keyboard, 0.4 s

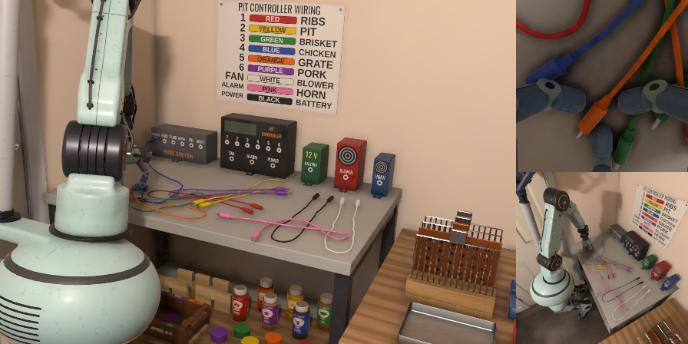R -347 529 1454, 6 100 3, -88 6 -47, 30, tips 0 -23 133, 20 12 132, -20 12 132. Base. Camera 529, 1 30 95, 100 -4 0

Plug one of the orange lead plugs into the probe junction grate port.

> x9 thumb 0 5 -1 index -5 -3 0 middle 4 -2 0
